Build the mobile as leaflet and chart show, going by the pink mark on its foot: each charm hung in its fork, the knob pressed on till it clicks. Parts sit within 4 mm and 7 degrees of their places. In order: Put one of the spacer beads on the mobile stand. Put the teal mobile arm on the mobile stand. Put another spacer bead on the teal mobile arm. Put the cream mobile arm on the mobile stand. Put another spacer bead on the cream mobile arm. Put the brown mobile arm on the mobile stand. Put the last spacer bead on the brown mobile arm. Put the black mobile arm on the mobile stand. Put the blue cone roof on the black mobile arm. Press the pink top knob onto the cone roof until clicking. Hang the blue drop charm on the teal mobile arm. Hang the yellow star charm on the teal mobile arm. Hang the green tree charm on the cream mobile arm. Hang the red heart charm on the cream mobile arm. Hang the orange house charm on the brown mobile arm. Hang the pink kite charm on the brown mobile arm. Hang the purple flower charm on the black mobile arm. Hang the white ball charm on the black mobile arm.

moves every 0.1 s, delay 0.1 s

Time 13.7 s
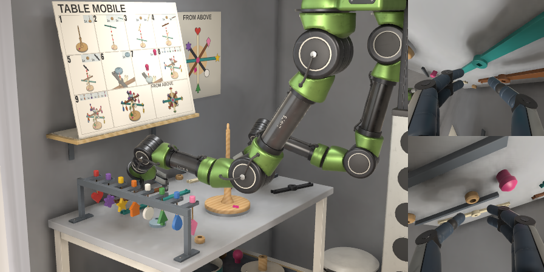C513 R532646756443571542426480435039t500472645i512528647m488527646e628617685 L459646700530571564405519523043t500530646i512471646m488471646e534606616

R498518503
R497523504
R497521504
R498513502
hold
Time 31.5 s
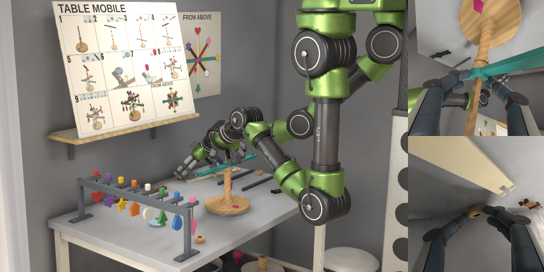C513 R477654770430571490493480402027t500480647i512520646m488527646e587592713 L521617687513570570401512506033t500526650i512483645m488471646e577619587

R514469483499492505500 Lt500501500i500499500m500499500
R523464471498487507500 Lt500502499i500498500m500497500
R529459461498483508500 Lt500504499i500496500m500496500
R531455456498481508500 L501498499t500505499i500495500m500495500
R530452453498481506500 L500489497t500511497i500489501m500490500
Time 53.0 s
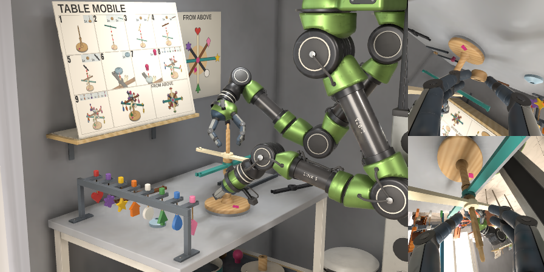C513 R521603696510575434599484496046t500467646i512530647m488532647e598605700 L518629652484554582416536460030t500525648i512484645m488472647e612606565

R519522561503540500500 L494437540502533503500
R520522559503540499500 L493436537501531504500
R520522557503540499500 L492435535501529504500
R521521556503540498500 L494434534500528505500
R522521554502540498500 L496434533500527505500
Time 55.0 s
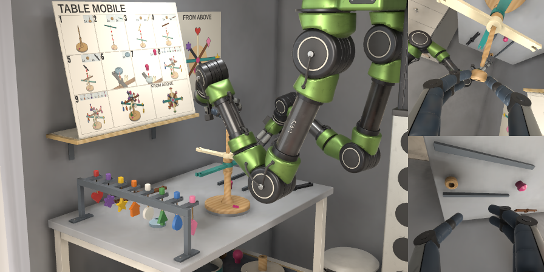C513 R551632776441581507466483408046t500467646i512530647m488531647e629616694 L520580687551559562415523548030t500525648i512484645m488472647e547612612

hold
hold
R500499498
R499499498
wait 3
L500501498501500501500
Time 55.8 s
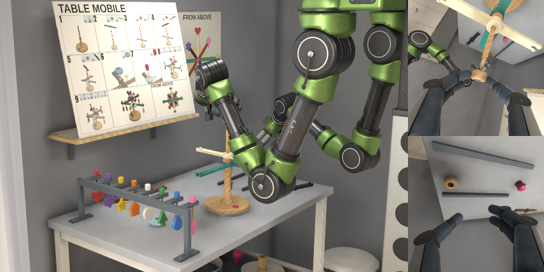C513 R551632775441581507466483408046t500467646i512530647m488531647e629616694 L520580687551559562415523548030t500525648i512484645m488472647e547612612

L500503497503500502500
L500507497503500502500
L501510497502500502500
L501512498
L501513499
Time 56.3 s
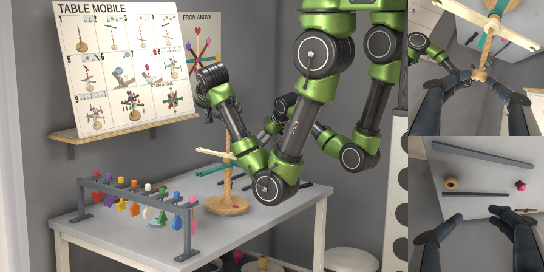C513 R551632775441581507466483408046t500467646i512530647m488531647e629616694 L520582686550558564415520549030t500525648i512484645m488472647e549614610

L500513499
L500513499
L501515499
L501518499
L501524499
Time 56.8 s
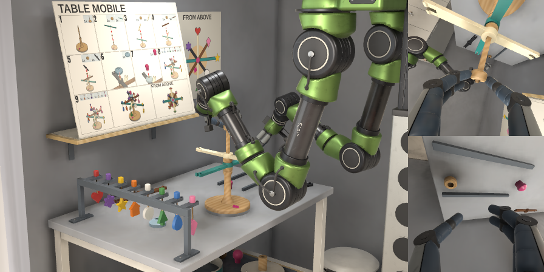C513 R551632776441581507466483408046t500467646i512530647m488531647e629616694 L520589686550558564415519549030t500525648i512484645m488472647e555616605

L501529499
L501533499
L501533499
L501528499
L501521499
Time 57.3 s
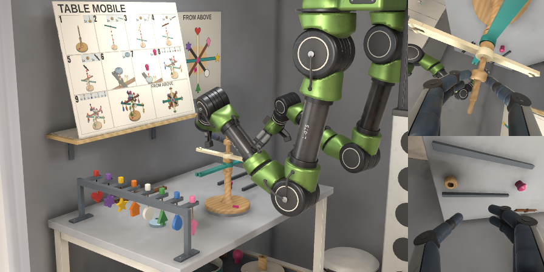C513 R551632775441581507466483408046t500467646i512530647m488531647e629616694 L520603686550558564415519549030t500525648i512484645m488472647e563618599

L500511499
hold
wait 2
Lt500498500i500503499
Lt500499500i500501500
L501500500t500501500i500499500m500499500
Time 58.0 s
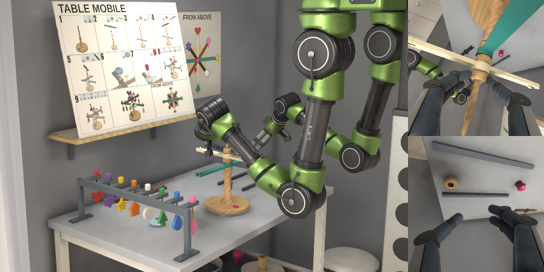C513 R551632776441581507466483408046t500467646i512530647m488531647e629616694 L520607686550558564415519549030t500526648i512484645m488472647e565618598

Lt500502500i500498500m500497500
Lt500504500i500497500m500496500
L501499499501500500500t500505499i500496500m500495500
Lt500506498i500491501m500495500
Lt500503498i500491501m500498500
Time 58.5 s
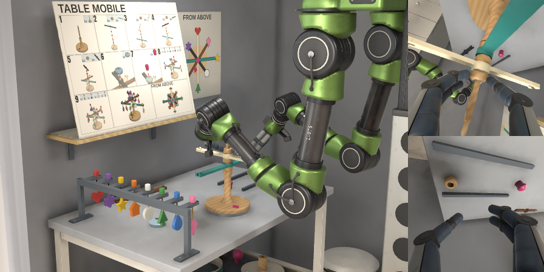C513 R551632776441581507466483408046t500467646i512530647m488531647e629616694 L520607686550558564415519549037t500529648i512481645m488469647e565618598

Lt500501499m500502500
Lt500499499i500496501m500504500
L500498499
L498490497
L495482493500499500500t500499500i500499500
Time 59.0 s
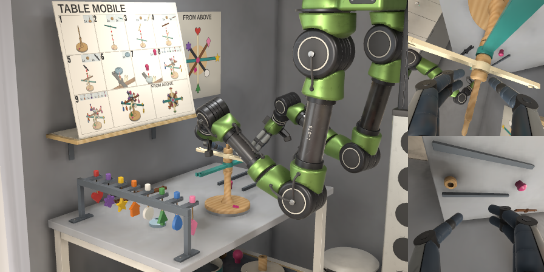C513 R551632775441581507466483408046t500467646i512530647m488531647e629616694 L520607686550558565415519549044t500531646i512472646m488470647e565618598

L488481483500497500500
L480489474501494501500
L466506475503489501500
L453523484505485501500
L445535498506484502500
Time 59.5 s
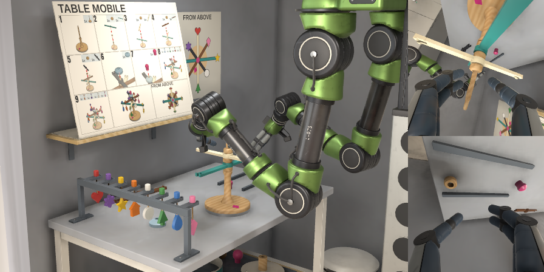C513 R551632776441581507466483408046t500467646i512530647m488531647e629616694 L513602679545557569412518543043t500530646i512471646m488470647e563618598

L443539510506485502500
L444539520505487502500
L445538526504488502500
L447536530503489502500
L447535532502490502500
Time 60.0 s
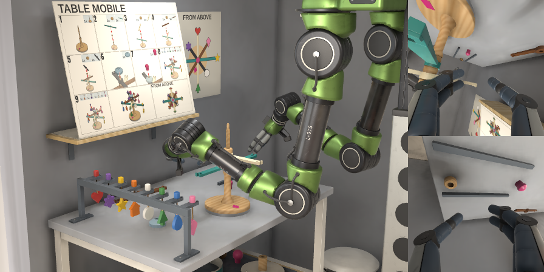C513 R551632776441581507466483408046t500467646i512530647m488531647e629616694 L485620685527551582404513523043t500530646i512471646m488470647e558617599

L448534534500492501500
L447533536499494500500
L447532538497495499500
L447530539496496498500
L448528539494498497500
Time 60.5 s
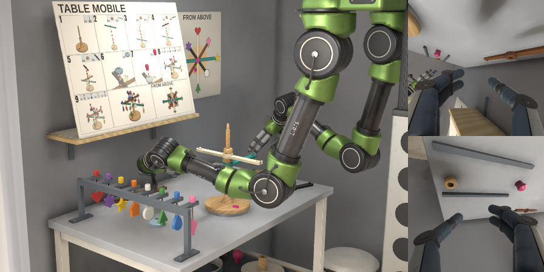C513 R551632775441581507466483408046t500467646i512530647m488531647e629616694 L463634699520551584402514515043t500530646i512471646m488470647e544613608

L452526537492500496500
L464523531493501497500
L479519524494501498500
L492512514
hold
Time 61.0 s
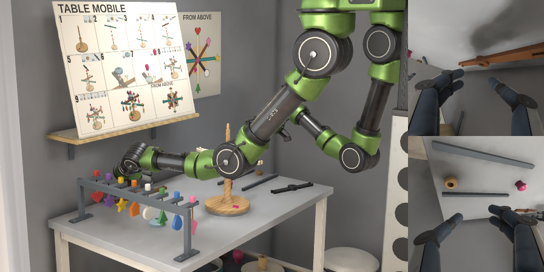C513 R550632776442581507466483408046t500467646i512530647m488531647e629616694 L444646714523557579403520513043t500530646i512471646m488470647e522597623

hold
hold
hold
hold
hold
L502507505500500499500
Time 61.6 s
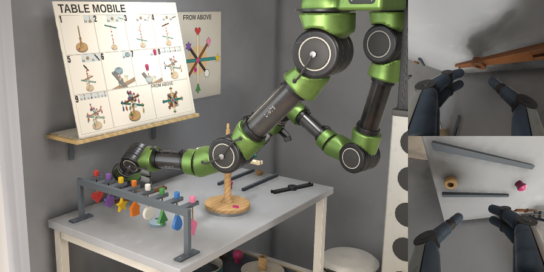C513 R551632775441581507466483408046t500467646i512530647m488531647e629616694 L444647716523559578403520513043t500530646i512471646m488470647e520595625

L504516509
L504520512
L504518511
L503511507
hold
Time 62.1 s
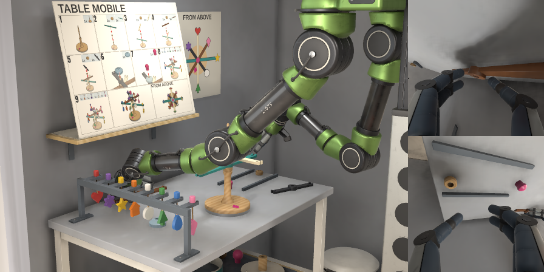C513 R550632776441581507466483408046t500467646i512530647m488531647e629616694 L445654720523558578403522513043t500530646i512471646m488470647e518591628

L502501499499500500500
L502500499
Lt500501500
hold
Lt500502500i500505500
Li500508499
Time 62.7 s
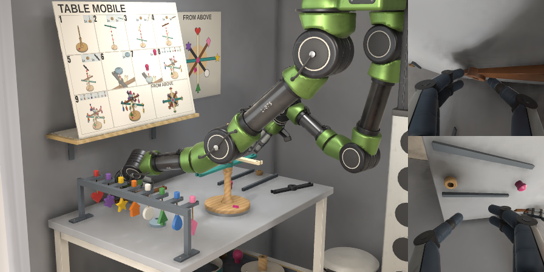C513 R551632775441581507466483408046t500467646i512530647m488531647e629616694 L445654721523559578403521513042t500530645i512471646m488470647e517590629

Lt500496502i500508499
Li500508498
Li500508499
Li500507499
Li500507499
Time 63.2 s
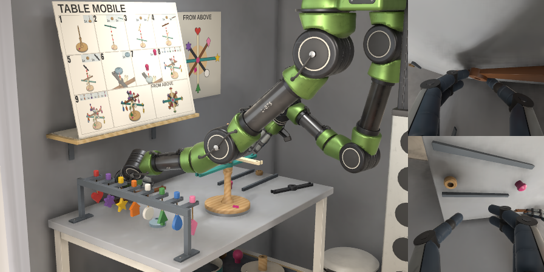C513 R551632775441581507466483408046t500467646i512530647m488531647e629616694 L445654721523559578403521513034t500527647i512481645m488470647e517590629

Li500508498
Li500507498
L502501499i500506498
Li500505498
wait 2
L504491499
L508481498501499499500
L518469494502497499500
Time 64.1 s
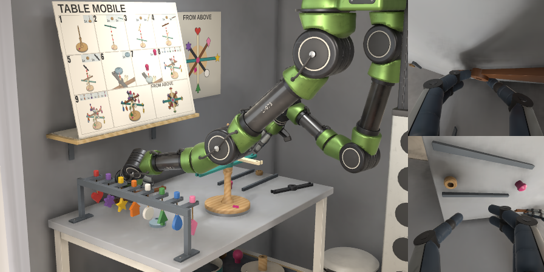C513 R550632776441581507466483408046t500467646i512530647m488531647e629616694 L445653721523559577403522513034t500528648i512484645m488470647e518591629

L529463489503495499500t500497500i499504499
L539457485503494499500t500497501i499504499
L544451484503492498500t500496501i499504499
L545445484502490498500i499504499
L544442485501489498500i499503499
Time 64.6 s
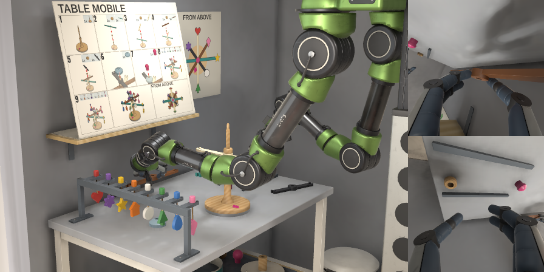C513 R551632775441581507466483408046t500467646i512530647m488531647e629616694 L461633715515556582403523502034t500528649i512484645m488470647e539608617

L543440487499489499500
L542440488498488499500
L542440488498488500500
L543441488498488500500
L544442488498488501500
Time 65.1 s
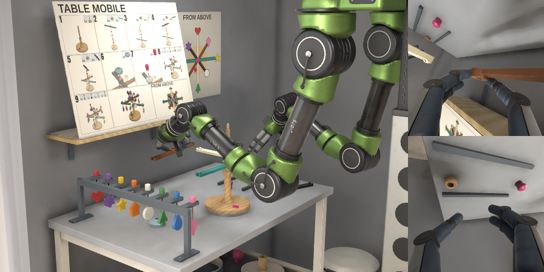C513 R551632776441581507466483408046t500467646i512530647m488531647e629616694 L477609710501557582404523485033t500527649i512483645m488470647e549613614

L545446488499488501500
L539454489499490500500
L531464491500493500500
L520477494500496500500
hold
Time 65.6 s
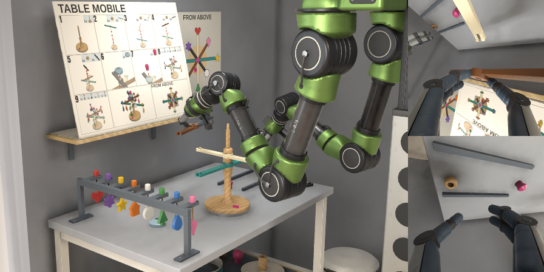C513 R551632776441581507466483408046t500467646i512530647m488531647e629616694 L494589705487558580407522470033t500527649i512483645m488470647e554613616

hold
hold
hold
R501497499 L501497499
R501492499e499492501 L501491499e499492501
R501484499e499484501 L501484499e499484501
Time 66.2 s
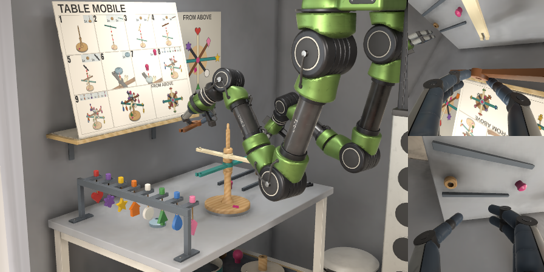C513 R551632776441581507466483408046t500467646i512530647m488531647e629616694 L495587705487558580407522469033t500527649i512483645m488470647e554613617

R500476499e499477501 L500476499e499477502
R501470499e498475502 L500471499e497474504
R501470499e498475502 L500471499e497474504
R501473499e498475502 L501473499e498475502
R500476499e499475501 L501475499e499475501
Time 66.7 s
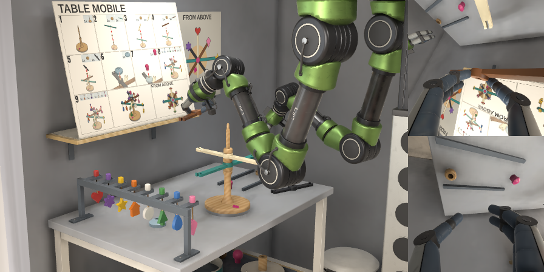C513 R551620776441581507466483408046t500467646i512530647m488531647e628606694 L495576705487558580407522469033t500527649i512483645m488470647e554602618

R500475499e499475501 L501475499500500500500e499475501
R500475499e499475501 L501475499e499475501
R501475499e499475501 L501475499e499475501
R501475499e499475501 L500475499e499475500
R501475499e499475501 L500475498e499475500
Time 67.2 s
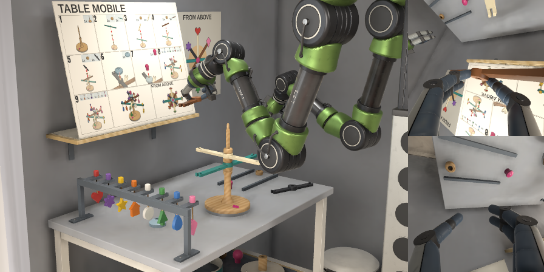C513 R551611776441581507466483408046t500467646i512530647m488531647e628597695 L495566705487559580407522469033t500527649i512483645m488470647e554593618

R500475499e499475501 L500476498e500475500
R500475499e499475501 L501475498e500475500
R500477499e500475500 L501476499e500475499
R501481499e501475499 L501480499e502476497
R501488499e501483499 L501488499e502484497
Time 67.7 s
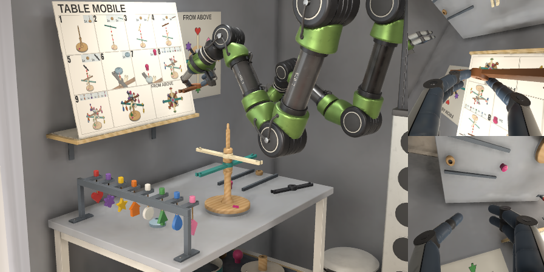C513 R550600776441581507466483408046t500467646i512530647m488531647e628586694 L495555705487559580407522469033t500527649i512483645m488470647e554582618

hold
hold
hold
hold
hold
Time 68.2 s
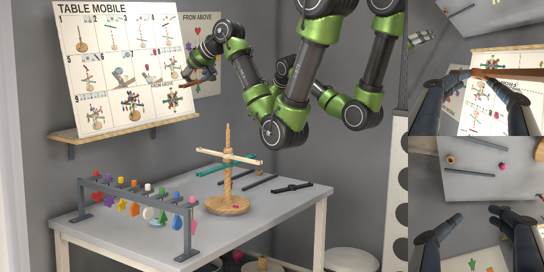C513 R551597776441581507466483408046t500467646i512530647m488531647e629582694 L495553705487559580407522469033t500527649i512483645m488470647e554578617

R501500499t500502500i500499500m500499500 L502500498
R503511501t500503499 L508506494500497500500
R505526504t500507498i500495499m500495499 L516513489500492500500
R509544507t500503500i500498500m500498500 L527522483500487500500
R511556510t500507499i500495499m500495499 L535529478500483500500
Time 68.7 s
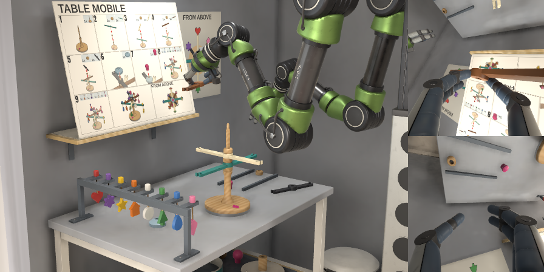C513 R551603777441581507466483408039t500472645i512528646m488529646e630582693 L498556702483559579409522464033t500527649i512483645m488470647e557579615

R514564512t500499500i500500501m500499500 L542534474500480500500
R515567513500501500500t500498500 L544535472500479500500
R514567512 L542534473500480500500
R512564511i500501500 L537533475500482500500
R506554508 L526531482500487500500
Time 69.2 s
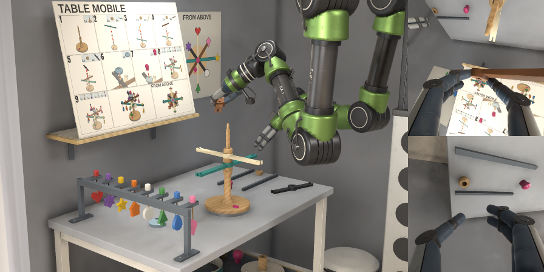C513 R558634783441581506466482408038t500472645i512527647m488527646e633582692 L517572690458558569426522437033t500527649i512483645m488470647e573584594

R501540505 L515526490499492500500
R499522501 L506517496
hold
L501502498
R501499499
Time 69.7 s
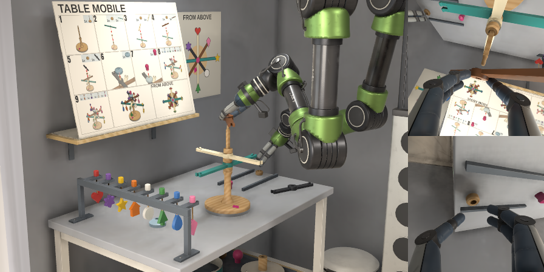C513 R558645784442581507465483408039t500471645i512528647m488527646e632582693 L521579688453559566431521431033t500527649i512483645m488470647e574584588

hold
hold
hold
L501501499500499501500
R500499499 L501503499500498502500
L502505498500497502500
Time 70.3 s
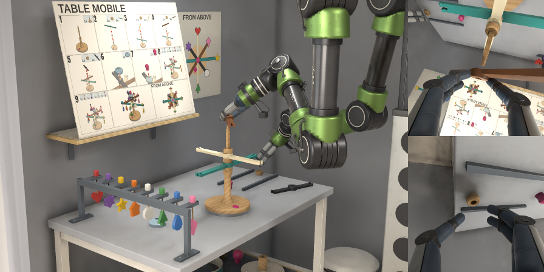C513 R558645784442581507465483408039t500471645i512528647m488527646e632582693 L521580687452559565431521431033t500527649i512483645m488470647e574584588

L501506498500497502500
L501509498
L500511498500499501500
L501513498
L501513499
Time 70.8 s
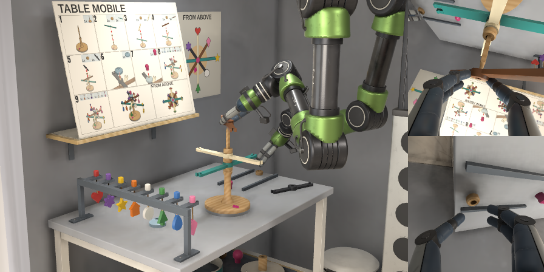C513 R558645784442581507465483408039t500471645i512528647m488527646e632582693 L521584687449558564433519429033t500527649i512483645m488470647e574584586

L501513499
L500514499
L500517499
L500523499
L501528498
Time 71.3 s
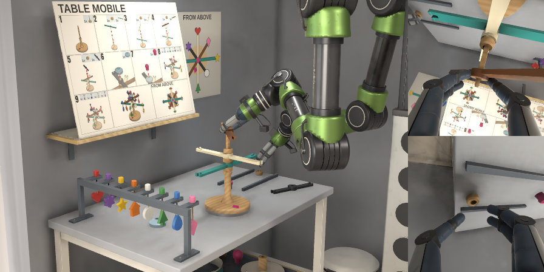C513 R558645784442581507465483408039t500471645i512528647m488527646e632582693 L521591687449558564433519429033t500527649i512483645m488470647e575584584

L501530498
L501525498
L501519499
L501511499
hold
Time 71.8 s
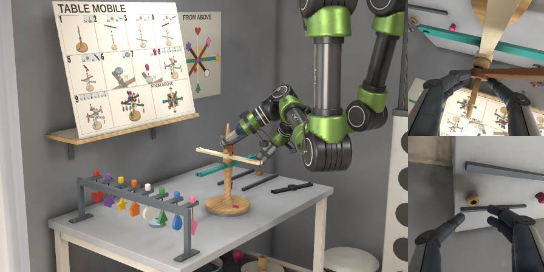C513 R558645784442581507465483408039t500471645i512528647m488527646e632582693 L521602687449558564433519429033t500527649i512483645m488470647e575583581

hold
hold
R498509500
R495518501
R494523501500499500500
R495520501
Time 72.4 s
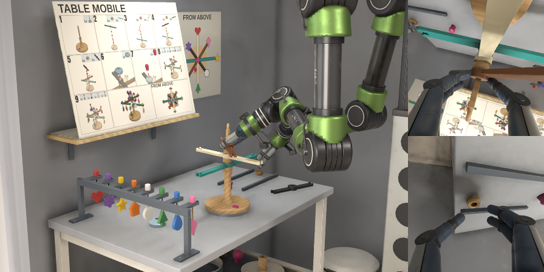C513 R557648784442581507465483408039t500471645i512528647m488527646e631582694 L521603687449558564433519429033t500527649i512483645m488470647e575583580

R497513500
R499506499
hold
hold
Rt500502501i500494500
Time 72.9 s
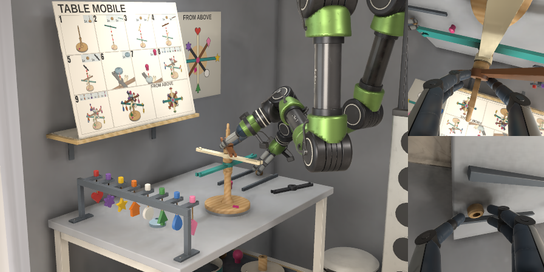C513 R556654785442581506466483407039t500471645i512528647m488527646e629581697 L521603687449558564433519429033t500527649i512483645m488470647e575583580

Rt500500501i500491498
Rt500504502i500491498
Rt500507501i500491498
Ri500493498
Rt500509499i500493498
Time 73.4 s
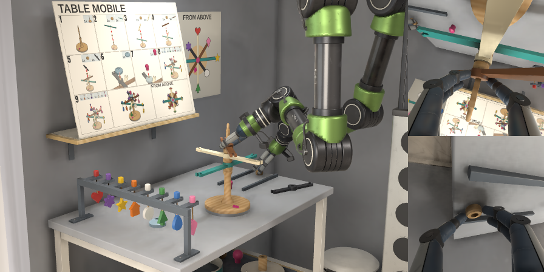C513 R556654785442581506466483407029t500476647i512518645m488527646e629581697 L521603687449558564433519429033t500527649i512483645m488470647e575583580

Rt500511498i500492498
hold
hold
Rt500507498i500490497
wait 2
R500488498i499490497 Lt500498500i500502499
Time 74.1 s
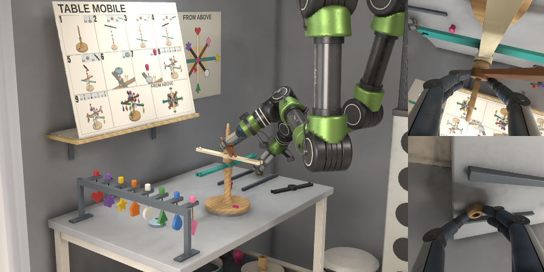C513 R556654785442581506466483408027t500479647i512519646m488527646e629581697 L521603687449558564433519429033t500527649i512483645m488470647e575583580

R498476494i499490497 Lt500501500i500501500
R492461482501499500500 Lt500502500i500499500m500498500
R487455467501498500500 Lt500503499i500497500m500497500
R482451454501497501500 Lt500504499i500496500m500495500
R480452446500496501500 L501498498t500509498i500491500m500492500
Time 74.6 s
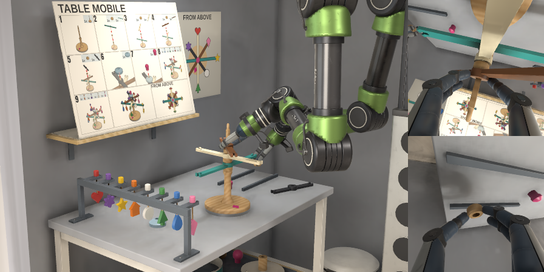C513 R553641778442581506467484407027t500479647i512519646m488527646e632582691 L521603687449558564433519429037t500530649i512482645m488469647e575583580

R479453442499495501500 L502489496t500506498i500490501
R479453441499494501500 L505480492t500502498i500491501m500497500
R480453440499494501500 L511476481498500498500t500498498m500502500
R480453440499494500500 L513480468495501496500t500497499m500505500
R481453440499494500500 L498489454491501492500m500506500
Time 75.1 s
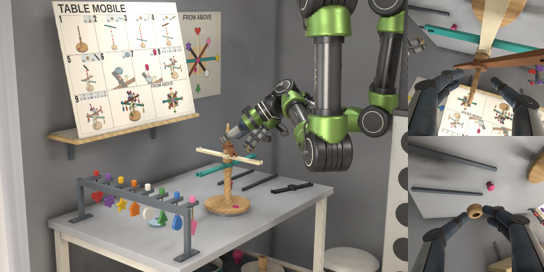C513 R542618750441580502475483405027t500479647i512519646m488527646e639584680 L524596681450560562433519428049t500534646i512470646m488464647e575583577

R481453440499494500500 L477498445487500490500t500498500i500499500
R480453440499494501500 L458504443485499489500m500503500
R480453441499495501500 L449506447485499489500
R479454441499495500500 L445507450484499490500
R480455440499495500500 L444508451484499491500
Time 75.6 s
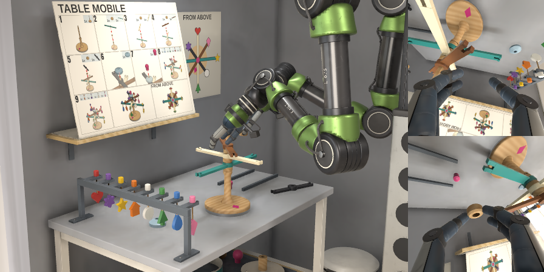C513 R535599726440580497481483403027t500479647i512519646m488527646e639584680 L510597660461577550435515425046t500532646i512470646m488469647e582582574

R478456439499494500500 L445508451483498492500
R477458438499495500500 L449509452482498493500
R476462437499495499500 L459508459484498495500
R476469439500496499500 L470506468487498497500
R481484451 L483504481492498499500
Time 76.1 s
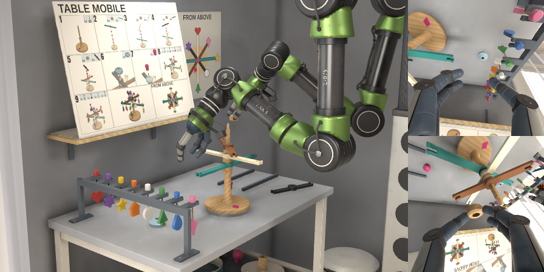C513 R524581699441581493488483402027t500479647i512519646m488527646e627583680 L488601639470591528437504422046t500532646i512470646m488469647e579584587

R487498465500498500500 L493501491
R494505482
hold
hold
hold
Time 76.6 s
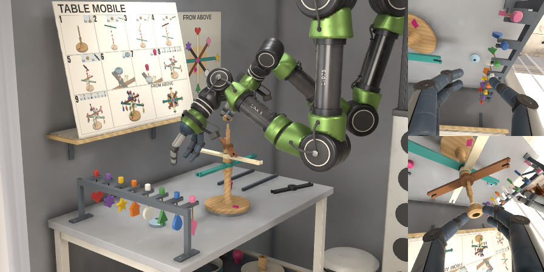C513 R520580687442581492490483402027t500479647i512519646m488527646e621582677 L485602636470593523438500421046t500532646i512470646m488469647e576584589

hold
R501499499
hold
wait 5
R502500501 L501499501
hold
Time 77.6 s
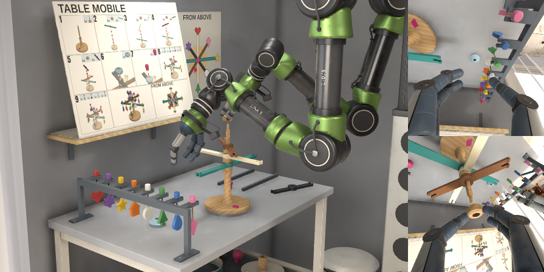C513 R519580687442581492490483402027t500479647i512519646m488527646e621582677 L485602636470593523439500421046t500532646i512470646m488469647e576584589

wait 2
R501499500
hold
R501501500
R501506500498500499500
R502511501
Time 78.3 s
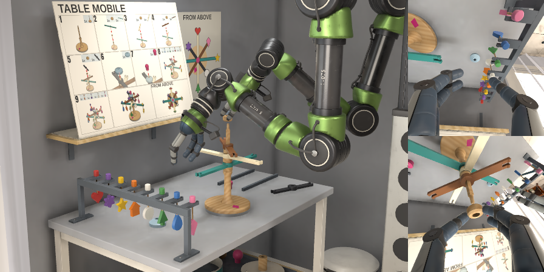C513 R520580688442581492490483402027t500479647i512519646m488527646e621582677 L485602636470593523439500421046t500532646i512470646m488469647e576584589

R502513501
R502514500
R501513500
R501514499
R501514500
